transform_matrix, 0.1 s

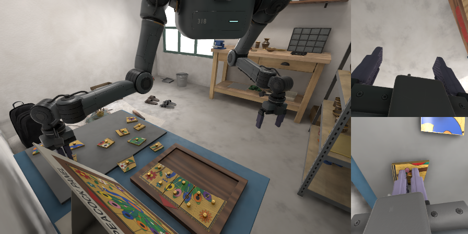R 307 -637 33, 0 0 -100, -68 73 0, 11. L 200 276 52, 0 0 -100, 0 -100 0, 94. Base. Camera 843 -272 496, -86 10 -49, 12 99 0
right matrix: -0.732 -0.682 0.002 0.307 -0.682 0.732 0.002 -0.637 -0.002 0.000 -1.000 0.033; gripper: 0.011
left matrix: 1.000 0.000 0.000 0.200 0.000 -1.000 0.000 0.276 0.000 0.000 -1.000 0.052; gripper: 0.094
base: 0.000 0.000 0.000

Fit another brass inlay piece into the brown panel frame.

right matrix: -0.729 -0.685 0.001 0.307 -0.685 0.729 0.002 -0.632 -0.002 0.000 -1.000 0.049; gripper: 0.000
